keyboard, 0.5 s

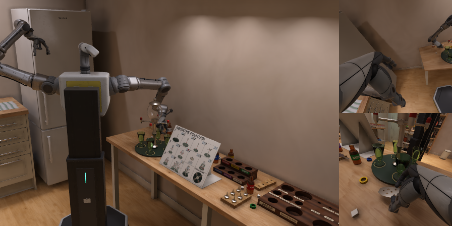R -11 922 2348, 38 89 -26, -58 1 -82, 16, tips 16 27 122, 18 72 124, 7 48 70, -11 45 62. L -936 258 2201, 16 98 -8, -43 0 -90, 99, tips 9 6 133, 26 -109 135, 7 -109 135, -11 -44 72. Base. Camera 1782, 1 30 95, 100 -3 0

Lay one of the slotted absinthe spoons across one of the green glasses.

R> a61 r100 w7 q5 x15 thumb 0 3 0 index 1 -3 -1 middle 0 0 -1 ring 0 1 -1
